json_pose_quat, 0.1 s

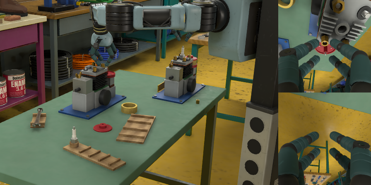R 547 -247 220, 16 -25 -96, 84 54 0, 19, tips 19 -18 131, 19 17 131, -19 17 131, -19 -17 131. L 524 280 186, 16 -25 -96, 83 56 0, 18, tips 19 17 131, 19 -17 131, -19 -17 131, -19 17 131. Base. Camera -837 1414 648, 67 -67 -32, -69 -72 3
{"right": {"position": [0.547, -0.247, 0.220], "rotation": [0.131, 0.475, 0.867, -0.073], "gripper": 0.019, "thumb": [0.019, -0.018, 0.131], "index": [0.019, 0.017, 0.131], "middle": [-0.019, 0.017, 0.131], "ring": [-0.019, -0.017, 0.131]}, "left": {"position": [0.524, 0.280, 0.186], "rotation": [0.131, 0.465, 0.872, -0.071], "gripper": 0.018, "thumb": [0.019, 0.017, 0.131], "index": [0.019, -0.017, 0.131], "middle": [-0.019, -0.017, 0.131], "ring": [-0.019, 0.017, 0.131]}, "base": [0.000, 0.000, 0.000]}

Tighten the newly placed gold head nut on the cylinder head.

{"right": {"position": [0.548, -0.247, 0.220], "gripper": 0.018}, "left": {"rotation": [0.131, 0.461, 0.875, -0.071], "ring": [-0.019, 0.016, 0.131]}}
